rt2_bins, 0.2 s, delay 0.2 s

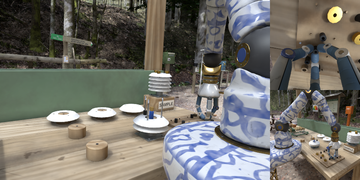R 373 -293 30, 0 0 -100, 31 95 0, 9, tips 0 -12 147, 12 7 147, -11 6 147. Camera -109 438 266, 80 -57 -16, -58 -82 4

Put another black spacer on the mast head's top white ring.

0 128 128 139 128 128 128 255 128 128 128 128 128 128 128 128 128
